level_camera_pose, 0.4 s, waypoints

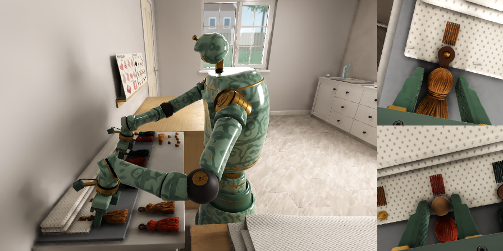R -359 525 846, -34 94 -1, -4 0 100, 31. L -314 539 495, -33 94 -1, -5 0 100, 43. Base. Camera 1350, 0 37 93, 100 1 0
R410631461466594499496500600031 L421635374467594499495500600043 B500500500

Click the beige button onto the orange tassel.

R410628462466594499497500600000 L424626374
